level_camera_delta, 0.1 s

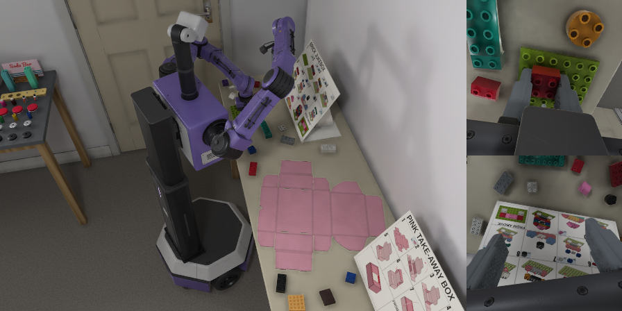R 150 1163 1530, 0 100 0, -51 0 86, 94. L -10 1450 1549, 1 100 0, -98 1 -18, 30. Base. Camera 1479, -4 74 67, 100 5 0

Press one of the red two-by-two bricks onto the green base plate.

R502501501500500500500 L500516500500500501470 B500500500
